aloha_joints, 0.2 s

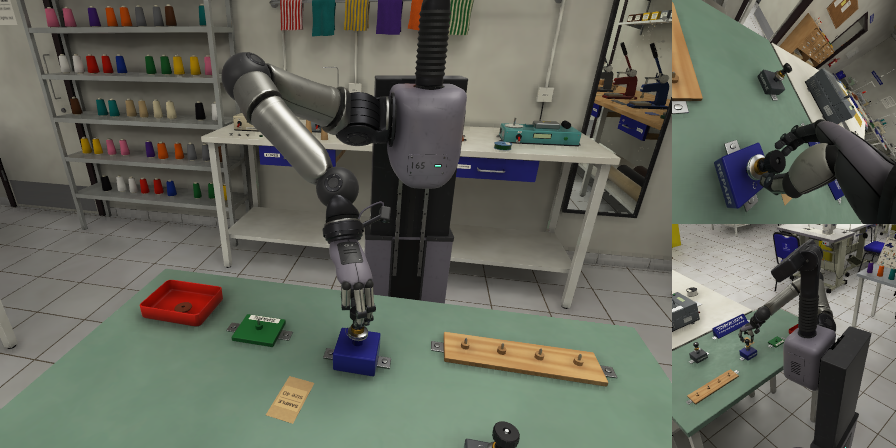R joints 132 52 30 121 59 33 -111, 489 -154 101, 0 0 -100, 97 26 0, 34, tips 13 16 105, 20 62 105, 6 63 105, -8 34 55. Torso joints 816. Base. Camera 1029 -161 501, -91 -5 -42, -5 100 0
[2.295, 0.904, 0.522, 2.107, 1.021, 0.582, -1.944, 0.42, 0.013, 0.016, 0.105, 0.020, 0.062, 0.105, 0.006, 0.063, 0.105, -0.008, 0.034, 0.055, 0.816, 0.000, 0.000, 0.000]

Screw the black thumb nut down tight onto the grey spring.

[2.290, 0.905, 0.527, 2.109, 1.012, 0.592, -1.925, 0.31, 0.013, 0.021, 0.105, 0.020, 0.057, 0.105, 0.006, 0.059, 0.105, -0.008, 0.034, 0.055, 0.816, 0.000, 0.000, 0.000]
